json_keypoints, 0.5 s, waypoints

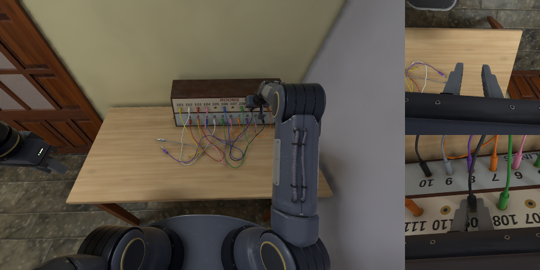R 704 -263 166, 49 2 -87, -3 100 0, 13. L 238 388 382, 10 -1 -99, 4 100 0, 29. Base. Head 0 52. Camera 47 1 773, 61 0 -79, 0 -100 0
{"right": {"points": [644.7, -265.0, 270.4, 704.3, -279.4, 166.0, 703.2, -246.7, 166.0]}, "left": {"points": [225.4, 388.7, 501.6, 238.8, 412.1, 382.1, 236.6, 363.4, 382.3]}, "base": [0.0, 0.0, 0.000], "head": [0.001, 0.909]}

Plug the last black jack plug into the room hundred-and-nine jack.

{"right": {"points": [643.9, -265.6, 270.9, 704.7, -288.0, 167.0, 703.1, -239.2, 167.0]}, "base": [0.1, 0.0, 0.000]}
